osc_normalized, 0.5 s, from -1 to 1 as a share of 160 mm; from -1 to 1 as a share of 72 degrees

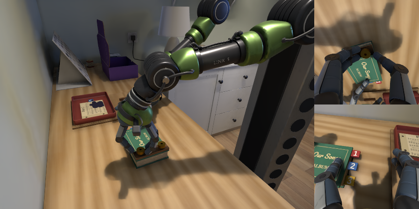R 549 42 52, 75 36 -56, 48 -87 9, 120, tips 0 -69 145, 12 68 147, -12 68 147. L 522 227 62, -7 1 -100, 99 -11 -7, 30, tips 0 24 145, 12 -23 147, -12 -23 147. Base. Camera 543 636 423, -15 -87 -47, -99 16 2

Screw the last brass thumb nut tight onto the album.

[0.000, 0.000, 0.000, 0.000, 0.000, 0.000, -0.84, 0.000, 0.000, 0.000, 0.000, 0.000, 0.000, 0.000, 0.000, 0.000, 0.001, 0.000, -0.017, 0.000, 0.000, -0.022, 0.83, 0.000, -0.058, 0.000, 0.000, 0.070, 0.000, 0.000, 0.058, -0.002, 0.000, 0.000, 0.000]
